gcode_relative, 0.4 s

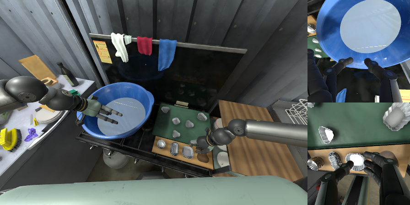R 327 -278 778, 9 24 -97, -34 -91 -26, 25, tips 0 -22 145, 23 21 146, 0 21 147, -23 20 147. L 475 252 1005, 42 -28 -87, 57 82 1, 27, tips 0 23 145, 23 -102 129, 0 -21 146, -23 -103 129. Base. Head -2 50. Camera 130 -2 1477, 64 -2 -77, -3 -100 0

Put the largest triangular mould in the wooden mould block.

T1 G91 G1 X55.3 Y-20.9 Z5.1 A-0.1 B0.6 C-37.7 S34.0
T2 G91 G1 X0.0 Y0.0 Z0.0 A0.0 B0.0 C0.0 S26.9
